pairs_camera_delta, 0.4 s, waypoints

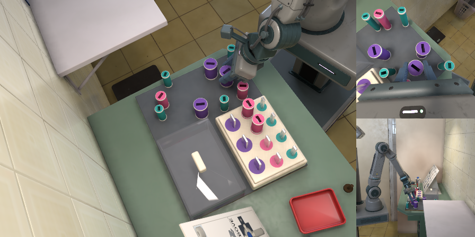R 129 -126 924, -40 27 88, 21 -91 37, 37. Camera 874, -13 -40 -91

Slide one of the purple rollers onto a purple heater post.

position x=-5 y=-7 z=-75 rotation rx=-1.3 ry=-3.8 rz=-8.5 grip=-37
